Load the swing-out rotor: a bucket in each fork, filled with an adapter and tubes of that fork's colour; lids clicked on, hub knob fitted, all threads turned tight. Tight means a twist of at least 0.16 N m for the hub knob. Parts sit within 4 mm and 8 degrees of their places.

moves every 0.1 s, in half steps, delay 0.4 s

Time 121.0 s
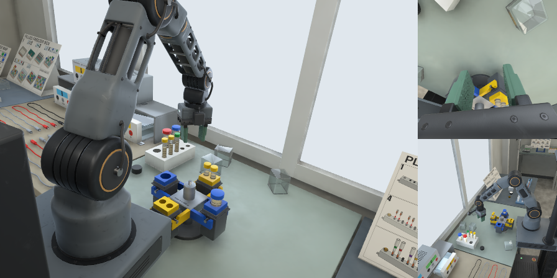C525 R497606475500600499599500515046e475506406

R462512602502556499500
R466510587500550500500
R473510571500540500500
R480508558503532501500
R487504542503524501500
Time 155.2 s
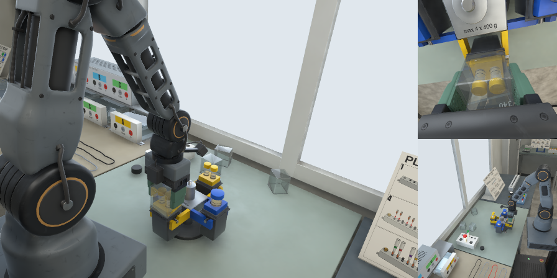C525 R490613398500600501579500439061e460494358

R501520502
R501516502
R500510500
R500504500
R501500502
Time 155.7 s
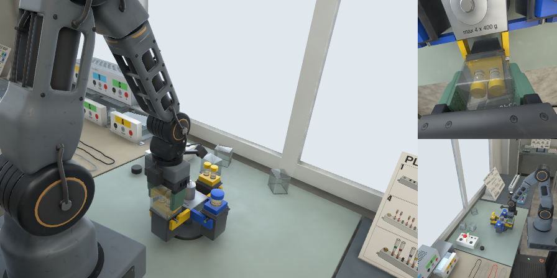C525 R490614398500600501579500439061e461494359

hold
hold
R500500500
hold
R500500500500500500511
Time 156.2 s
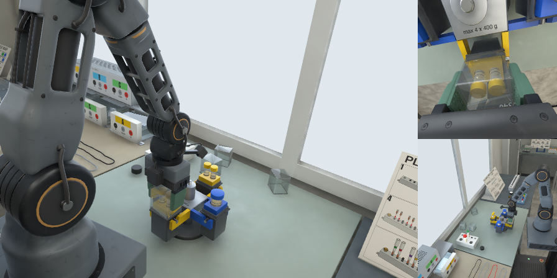C525 R490614399500600501579500439061e460494358

hold
hold
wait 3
R500498500
R500486500
R500472500
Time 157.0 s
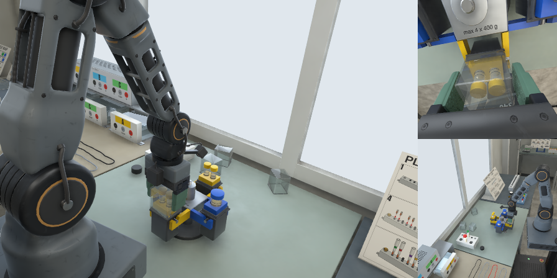C525 R490614399500600501579500439072e461494358

R500450500
R502436504500500500508
R505444517
R511466539500502500500
R522488571
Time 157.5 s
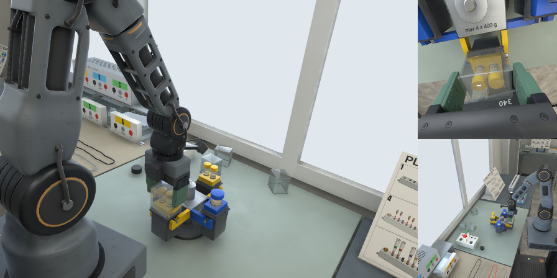C525 R490608399500600501579500439072e457493354

R529500598500504500500
R534506616500504500500
R535508624500506500500
R536510626
R538514625500504500500
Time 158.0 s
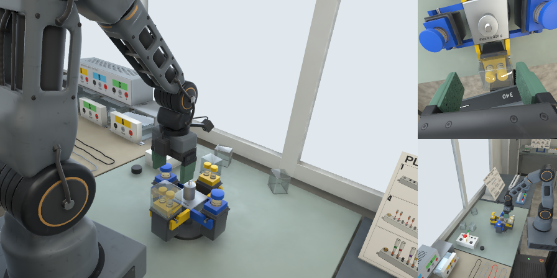C525 R494600412500600501578500438080e459494358

R537530623500504500500
R534550616502506499500
R527568599
R524576581503504501500
R519572563
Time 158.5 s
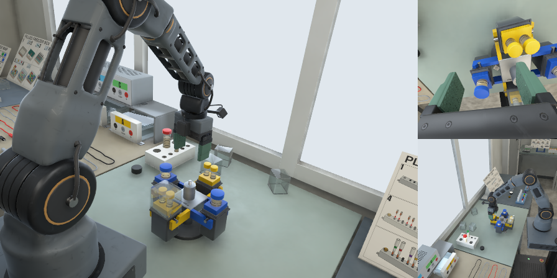C525 R504605448500600500575500434080e470506382

R515560548
R508542531
R505526517
R503512507
hold
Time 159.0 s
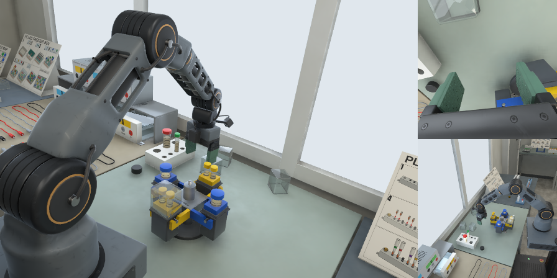C525 R509622465499600500573501432080e478524400

hold
B501500500
B510500500
B525500500
B538500500
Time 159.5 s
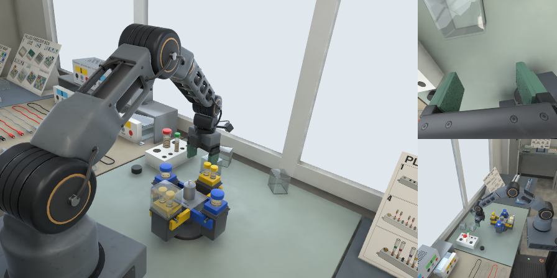C525 R509624467499600501574501432080e479528402

B542500500
B535500500
B520500500
hold
hold
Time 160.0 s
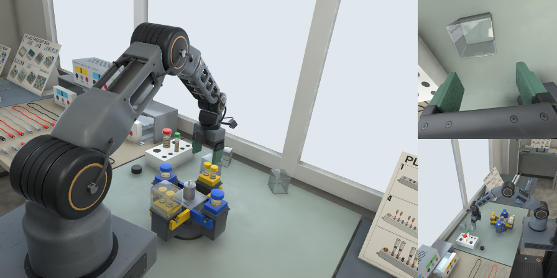C525 R515625479499600501574501432080e485528414

hold
hold
hold
hold
R504510505
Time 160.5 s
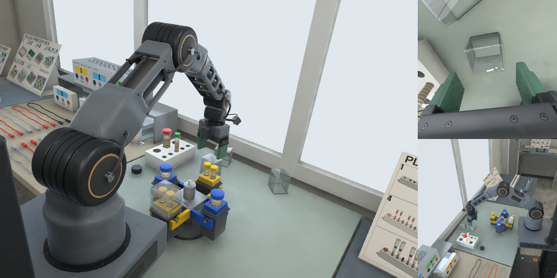C525 R517624484500600501574501432080e487528419

R506524510
R508536510
R505542507499502498500
R503546503
R501546502500500500486
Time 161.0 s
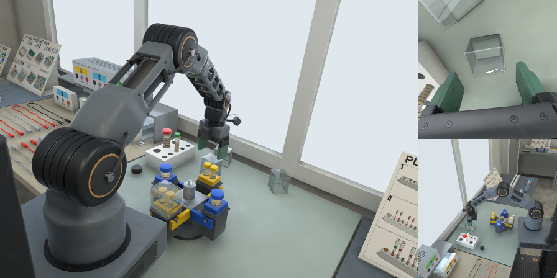C525 R518627485499600501574501432080e488530420

R500536500
R500524500
R500512500
hold
hold
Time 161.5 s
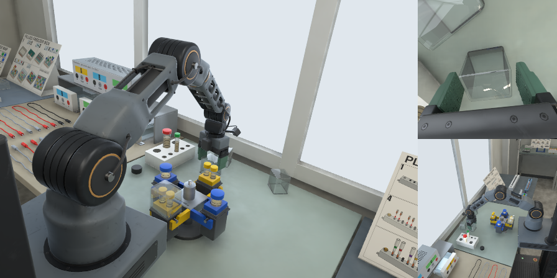C525 R519638485500600500573500432077e489537424

R500500500500500500485
hold
hold
hold
hold
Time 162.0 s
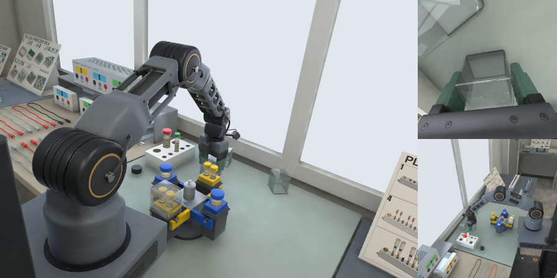C525 R519640485500600500573500432062e490538424

hold
R500486500
R499470498
R497446486
R492426469500498500500
R488410444500496500500
R482408425500496500500
R481408415500494500500
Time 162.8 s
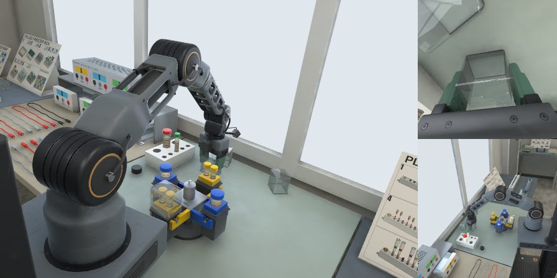C525 R518634485500600500573500432061e489534422

R479406411498494501500
R479406411498494501500
R480410413498494501500
R479422418498496501500
R482438423498496501500
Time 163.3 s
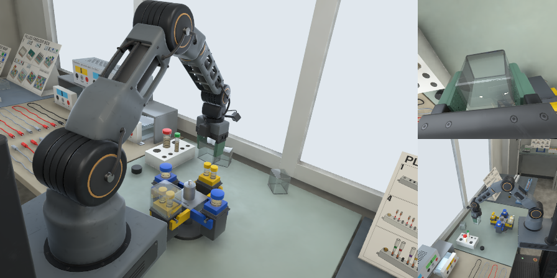C525 R514610466500600501576501435061e482510404

R484466429498496501500
R486492439498496501500
R492510458
R496514480
R499510492
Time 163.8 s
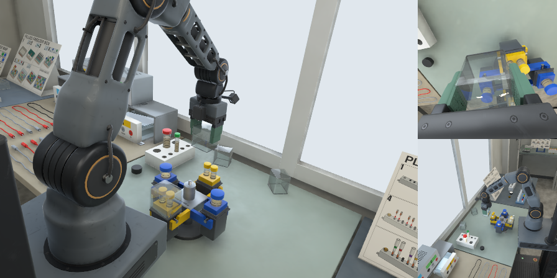C525 R510592447500600501579500438061e471497383

hold
R500500500
hold
R502500499
R512502493
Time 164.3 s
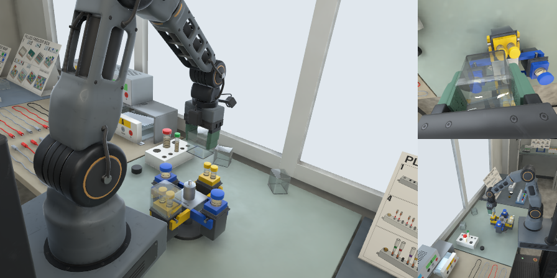C525 R508594439500600500579500439061e470496380

R524504484
R533510476502498499500
R537518470
R528530478
R513542490
R502550499
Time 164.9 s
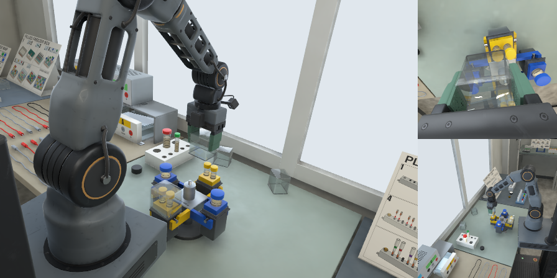C525 R511594437500600501580500439061e471496379

R498550501
R500542500
R500532500
R499526498
R500524500
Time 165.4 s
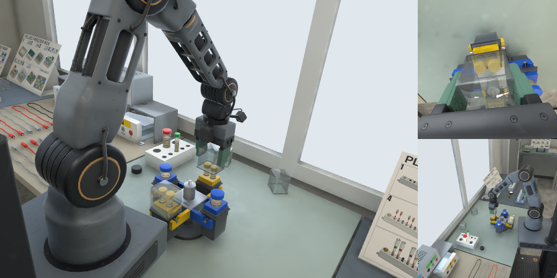C525 R516605433500600501580500440061e477498384

R500522500
R500520500
R500516500
R500522500
hold
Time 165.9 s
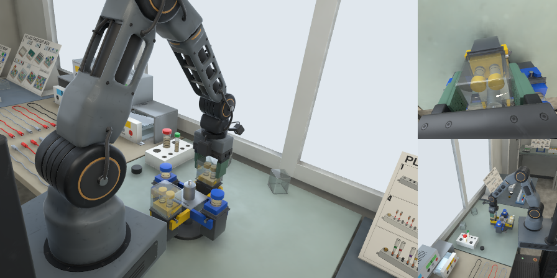C525 R516613433500600501580500440061e480501388

hold
R500514500
R500508500
R500504500
R500500500
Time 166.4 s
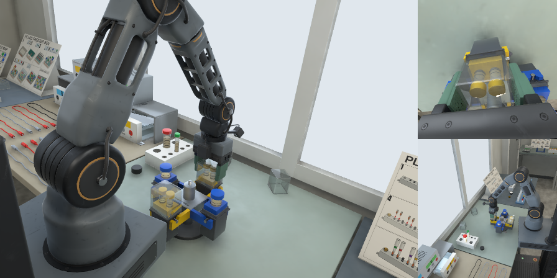C525 R516614433500600501580500440061e480501388

hold
hold
hold
R500500500500500500511
hold
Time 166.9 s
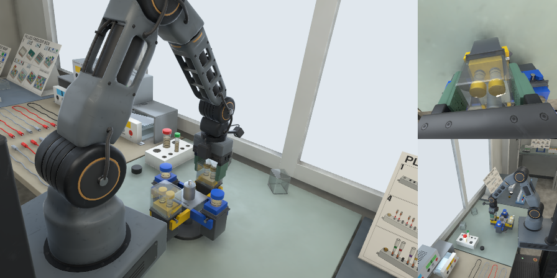C525 R516614433500600501580500440061e480501388

hold
hold
hold
hold
R500496500
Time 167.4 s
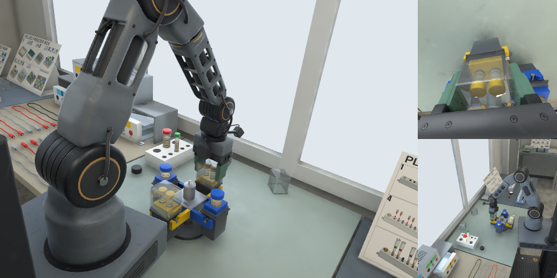C525 R516614433500600501580500440061e480501388

R500484500
R500466500
R500444500
R505436502500498500497
R517448510500494500500
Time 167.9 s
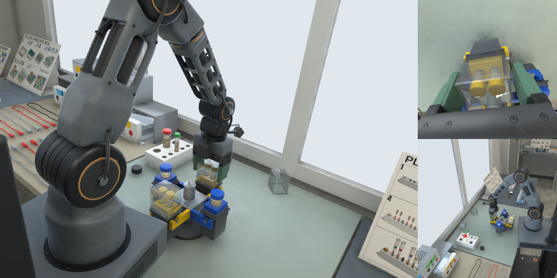C525 R516613433500600501580500440072e480500387

R536470520500486500500
R561492533502478499500
R583510544504470498500
R599528552506464498500
R608540558507460495500
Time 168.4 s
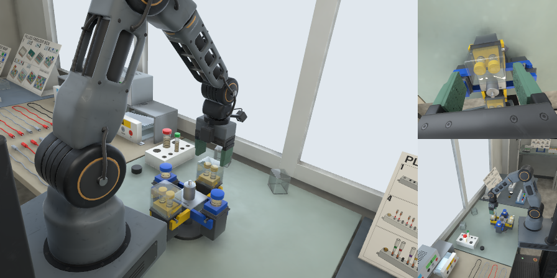C525 R518600434501600501582500443072e476498382

R608550559507460497500
R606552558506460498500
R607554556506460498500
R602552555507460497500
R594548550508464499500
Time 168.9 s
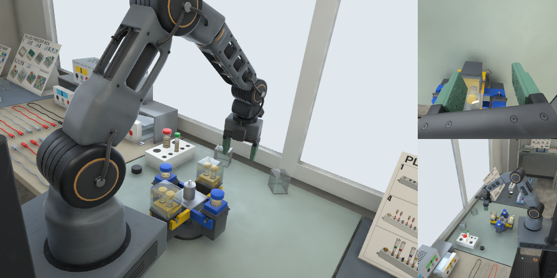C525 R542605447501600505595500470069e494510395

R581542545506470500500
R566534536504476498500
R550526527504480498500
R534518519504488498500
R520510511502494499500
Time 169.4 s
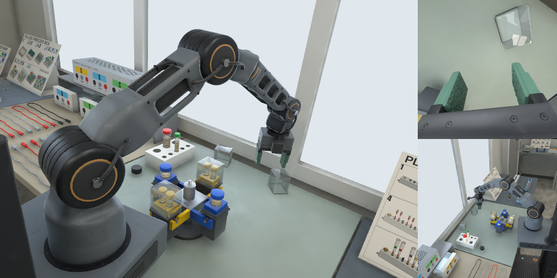C525 R568619461499599510600501504069e512536405

R509504507
hold
hold
R499510507
R498522516
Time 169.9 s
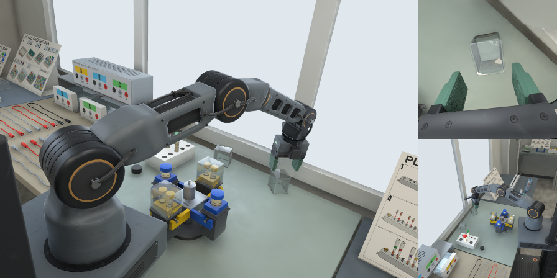C525 R578624466497599512599500517069e517551408

R497536519
R497544514
R499548507
R501548502502502499487
R500538500
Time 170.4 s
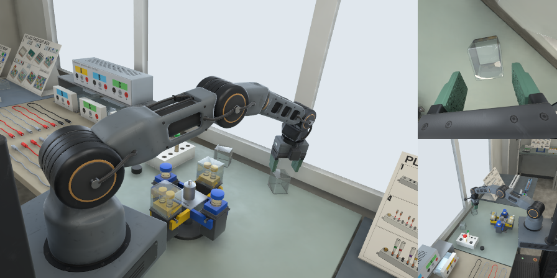C525 R578627469498599512599500517069e517556409

R500526500500500500500
R500512500
hold
R500500500
R500500500500500500485
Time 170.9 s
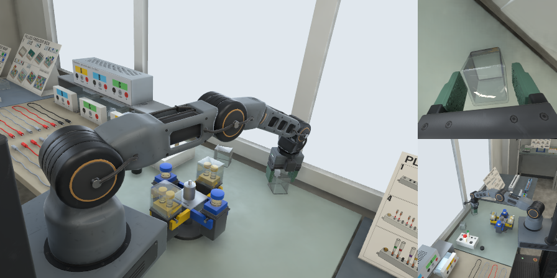C525 R577638470498599513599500516060e517563410

hold
hold
hold
hold
hold
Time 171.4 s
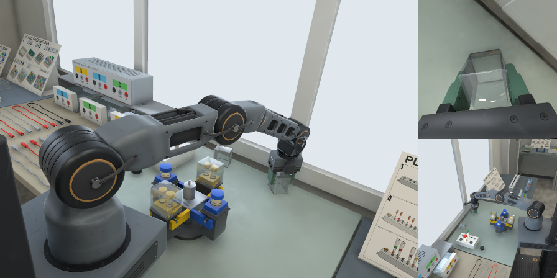C525 R577639470498599513599500516052e518564410

R500486500
R498468496
R488446481500506500500
R473434461500512500500
R457434438500520500500
R446442420500524500500
R439444408498528501500
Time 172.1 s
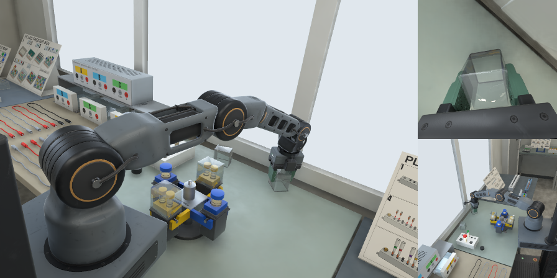C525 R576631468498599513599500514051e517556409

R434440402498530501500
R431436399499532503500
R431436399499532503500
R432436398498532501500
R432438398498532501500
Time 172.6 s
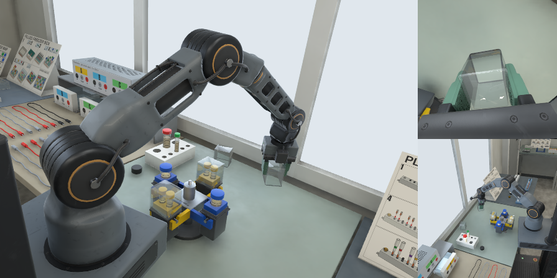C525 R561615445502599513599499490051e506521397

R432438398499532503500
R432438398499532503500
R434448402498530501500
R436464405498528501500
R445482419498526501500
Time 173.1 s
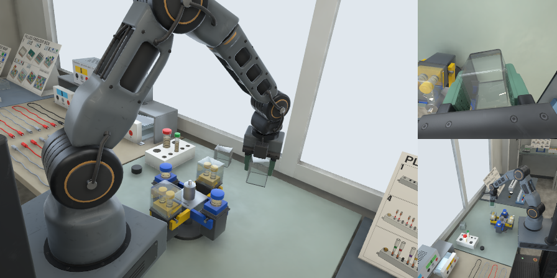C525 R545600421505599513593500464051e485499378

R458496433499522503500
R471506456499514503500
R484514476498508501500
R494512490
hold
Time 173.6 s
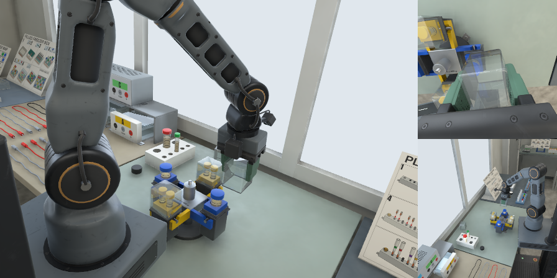C525 R529592397507599511581500441051e464492363

hold
hold
R492502512
R481504523
R472508533502500499500
R469514536
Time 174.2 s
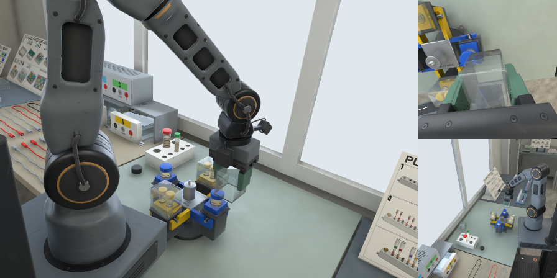C525 R528594395508599510580500440051e462492363

R479526528
R490540513
R497548503
R500550500
R500542500
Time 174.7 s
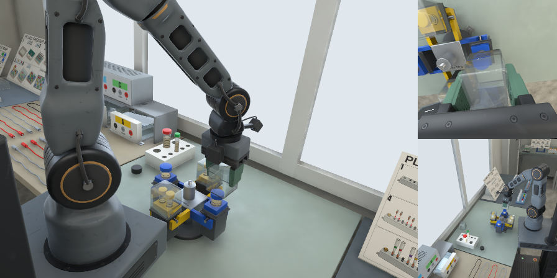C525 R522596402508599510580500440051e463492364

R499532498
R499526498
R500524500
R501522502
R501520502
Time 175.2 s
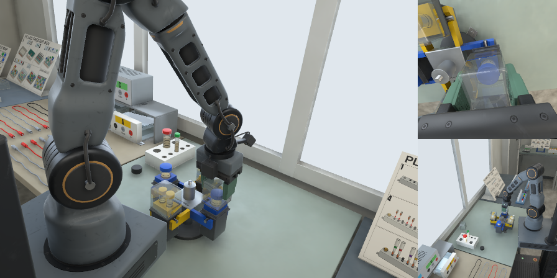C525 R521608403508599511580500440051e471494369

R500516500
R503520501
hold
hold
R500516500
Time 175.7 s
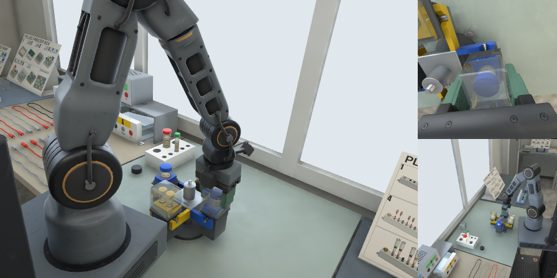C525 R521613403508599510580500440051e475495371

R500510500
R500504500
R500500500
hold
hold
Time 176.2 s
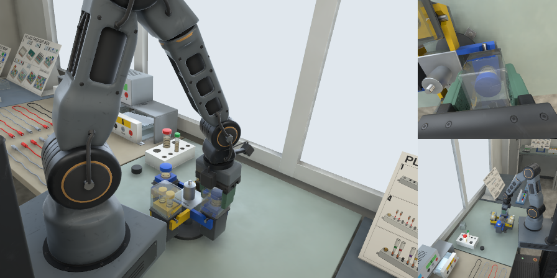C525 R521613403508599510580500440051e475495371

hold
R500500500500500500511
hold
hold
hold
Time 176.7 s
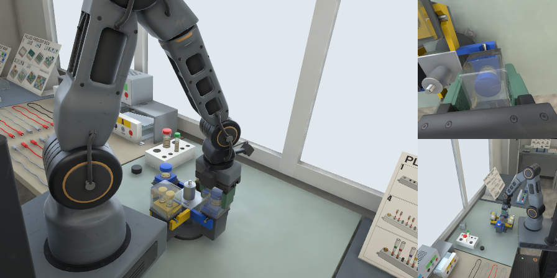C525 R521613403508599510580500440051e475495371

hold
hold
R500498500
R500486500
R500472500
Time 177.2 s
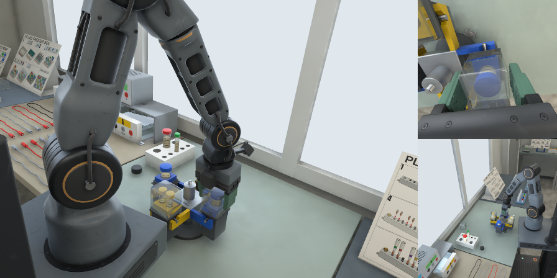C525 R521613403508599510580500440062e475495371

R500450500
R501436502500500500518
R502442516
R504462535500498500500
R508482568500494500500
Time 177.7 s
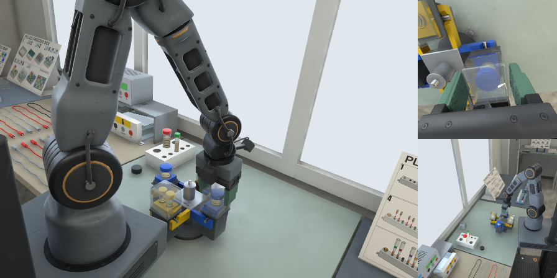C525 R521607403508599510580500440062e470493368

R509498596500492500500
R508504615500490500500
R510506625500488500500
R512512629501488502500
R512520629501488502500
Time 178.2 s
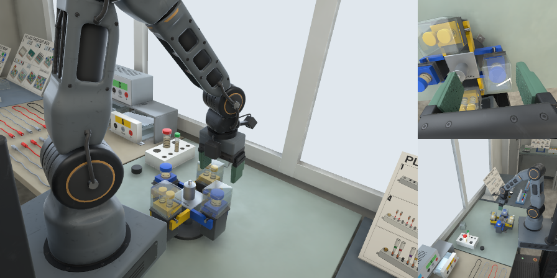C525 R522598419507599511582500443080e469493369

R512530629502490499500
R510538625502490499500
R509546624502488499500
R511548623502488499500
R511550623502490499500
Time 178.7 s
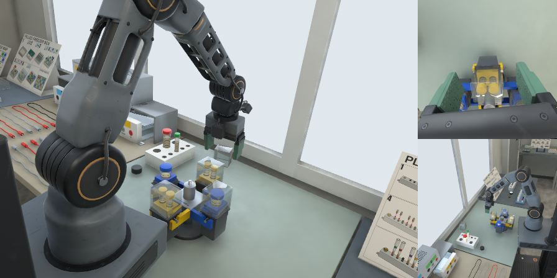C525 R525602449506599511587500451080e480502390

R510550621503490501500
R510548615501490502500
R511544606500490500500
R508536588502492499500
R506528569502494499500
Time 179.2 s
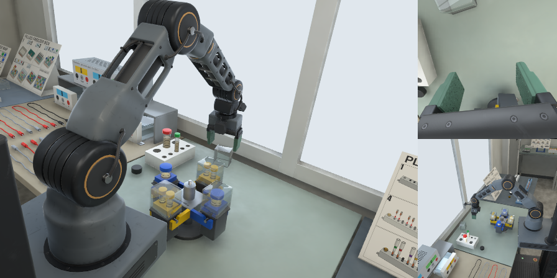C525 R527614482505599511592500460080e489521412

R506520547502496499500
R505514528
R501506513
hold
hold
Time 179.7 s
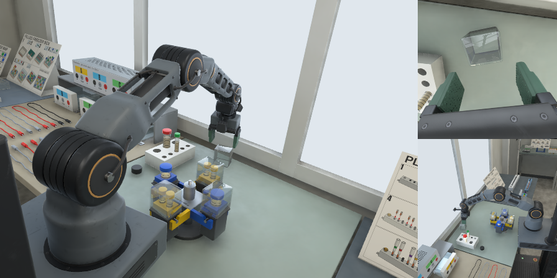C525 R529623502504599511594500466080e491543425

hold
R504510509
R507522517
R507536517
R505544513
R503548507
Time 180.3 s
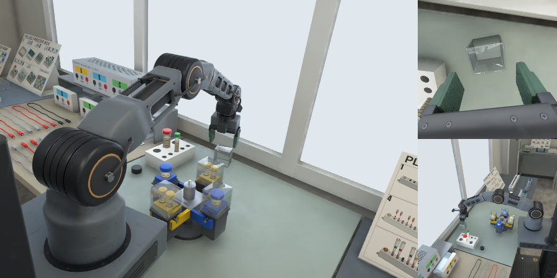C525 R529624505504599512594500466080e492546427

R502548504500500500486
R500538500
R500526500
R500512500
R500504500
